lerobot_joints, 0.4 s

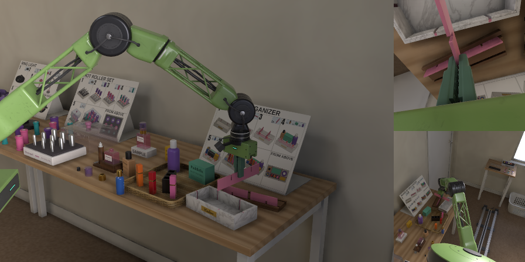R joints 1 48 79 0 53 -44, 1001 -8 101, 0 0 -100, -68 73 0, 3. Torso joints 552. Base. Camera 832 -1494 745, 2 95 -31, 100 -2 0
{"j1.pos": 0.5, "j2.pos": 48.0, "j3.pos": 78.6, "j4.pos": 0.2, "j5.pos": 53.2, "j6.pos": -43.7, "grip.pos": 3, "t1.pos": 551.7, "forward.pos": 0.0, "left.pos": 0.0, "turn_left.pos": 0.0}

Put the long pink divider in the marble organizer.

{"j1.pos": 1.8, "j2.pos": 46.3, "j3.pos": 82.3, "j4.pos": 0.3, "j5.pos": 51.7, "j6.pos": -74.1, "grip.pos": 0, "t1.pos": 551.7, "forward.pos": 0.0, "left.pos": 0.0, "turn_left.pos": 0.0}
